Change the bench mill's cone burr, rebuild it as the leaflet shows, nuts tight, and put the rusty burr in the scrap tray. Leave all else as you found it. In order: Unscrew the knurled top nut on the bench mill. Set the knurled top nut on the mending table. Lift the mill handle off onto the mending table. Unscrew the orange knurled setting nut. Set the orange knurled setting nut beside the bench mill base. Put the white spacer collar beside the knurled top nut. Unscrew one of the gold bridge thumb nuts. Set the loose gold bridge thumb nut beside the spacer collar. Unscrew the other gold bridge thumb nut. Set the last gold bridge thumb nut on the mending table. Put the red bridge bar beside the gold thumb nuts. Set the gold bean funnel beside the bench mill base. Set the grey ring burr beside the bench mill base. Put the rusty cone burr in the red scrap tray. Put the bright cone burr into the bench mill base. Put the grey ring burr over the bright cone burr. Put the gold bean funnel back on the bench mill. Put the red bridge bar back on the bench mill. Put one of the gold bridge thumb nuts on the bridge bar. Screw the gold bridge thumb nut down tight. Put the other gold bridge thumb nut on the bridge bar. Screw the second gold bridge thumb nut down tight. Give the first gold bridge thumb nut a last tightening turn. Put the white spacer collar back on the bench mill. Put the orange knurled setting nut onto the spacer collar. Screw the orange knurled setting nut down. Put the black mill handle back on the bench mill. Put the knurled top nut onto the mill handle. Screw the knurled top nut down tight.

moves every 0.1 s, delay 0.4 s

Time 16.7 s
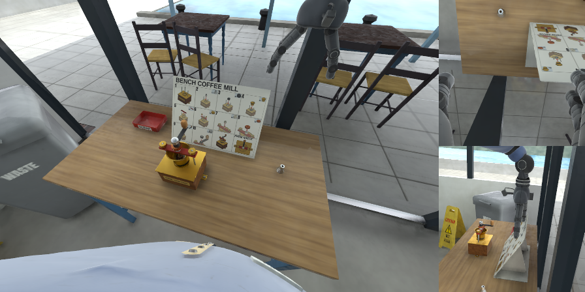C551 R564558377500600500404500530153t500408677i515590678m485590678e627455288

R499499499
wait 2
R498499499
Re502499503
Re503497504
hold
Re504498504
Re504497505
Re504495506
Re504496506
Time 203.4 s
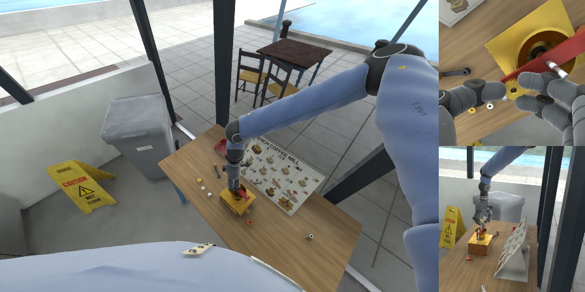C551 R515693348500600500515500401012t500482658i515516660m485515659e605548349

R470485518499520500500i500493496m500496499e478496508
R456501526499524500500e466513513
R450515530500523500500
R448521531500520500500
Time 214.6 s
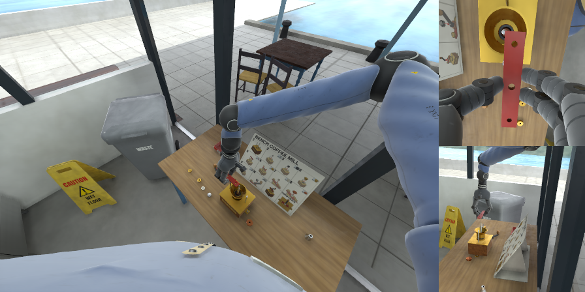C551 R507677349500600499428500430019t500478675i515520678m485520678e609552348

R454531528e452524508
R455534527
R458538526
R460540524
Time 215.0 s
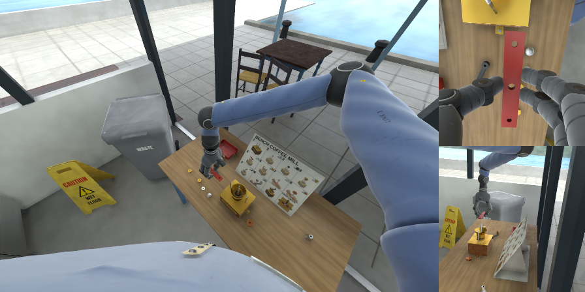C551 R488688362500600499428500430019t500478675i515520678m485520678e588559354

R465541521
R471543517
R480542512
R488538507e483533492
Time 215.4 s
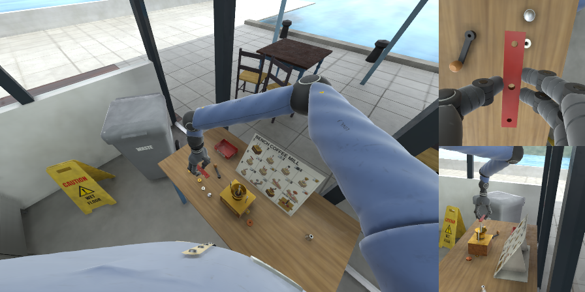C551 R470702373501600499428499430019t500478675i515520678m485520678e568570357

R496532503e494534491
R500527499e499529492
R502519499e501519494
R502512499
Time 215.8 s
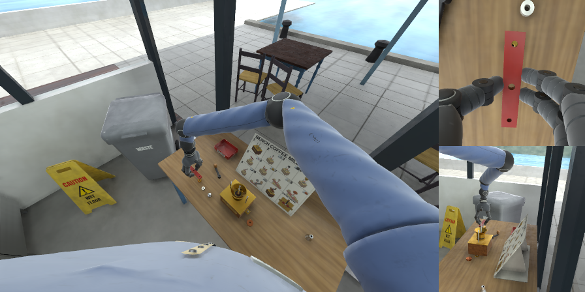C551 R459720380501600499428500430019t500478675i515520678m485520678e552583355

R501505499
hold
hold
Rt500507498i500494498m500494498
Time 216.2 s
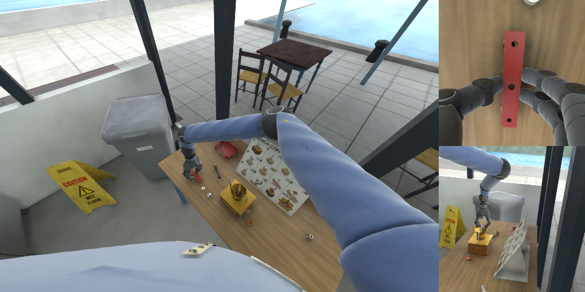C551 R458731381500600500429500430019t500478675i515520678m485520678e549595352

R500499499t500502499i500498499m500498499
Rt500499500i500501500m500501500
R500498499t500498500i500502500m500502500
Rt500498500i500502500m500502500
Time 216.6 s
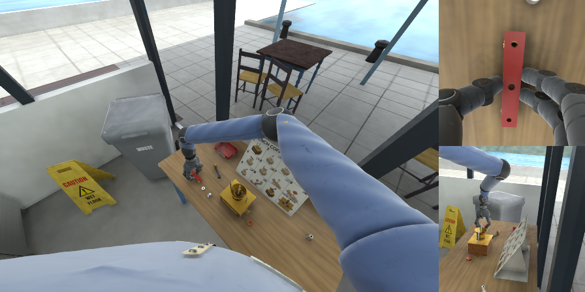C551 R458731381500600500429500430019t500478676i515520678m485520678e550596352

R500497499
R500494499i500502500m500502500
R500490499i500502500m500502500
R500482499t500499500i500502500
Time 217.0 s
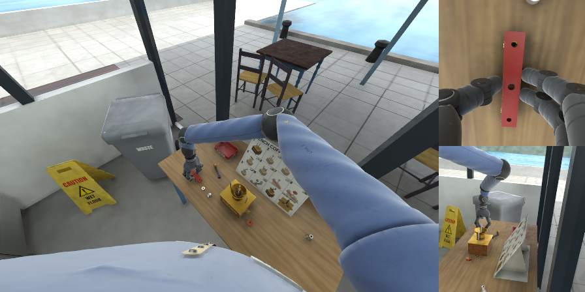C551 R458731381500600500429500430024t500476676i515522678m485522678e550595352

R500475499m500501500
R500473499
R500476499t500499500m500501500
R500485499t500499500
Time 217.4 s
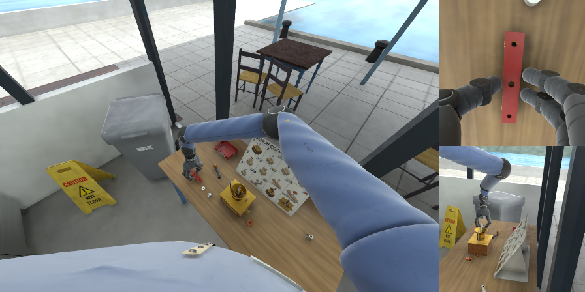C551 R459728381500600500429500430026t500475676i515524678m485524678e550594352

Rt500499501
hold
hold
R500492499t500491500i500510500m500509500
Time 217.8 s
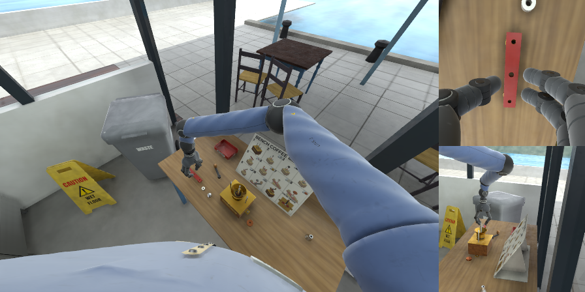C551 R459718381500600500429500430028t500474676i515525678m485525678e553589354

R502484497t500483500i500518500m500518500
R508476494t500476500i500524500m500524500e513484504
R515471490t500474500i500526500m500526500e522481504
R524466484e530478504
